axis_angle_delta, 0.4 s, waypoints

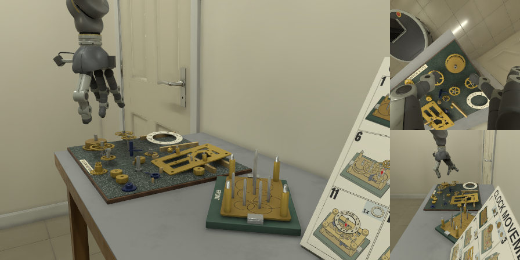R 433 473 112, 0 0 -100, 60 80 0, 68, tips 0 -47 176, 30 122 159, 0 44 178, -30 119 162. Base. Camera 267 -438 267, 45 86 -22, 89 -46 1

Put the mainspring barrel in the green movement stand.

position: -0.1 0.4 -1.2; rotation: 0.94 -0.23 -0.26 0.2; thumb: 0.0 0.0 0.0; index: 0.0 0.3 -0.3; middle: 0.0 0.1 0.0; ring: 0.0 0.2 -0.2
base: 0.0 0.0 0.0
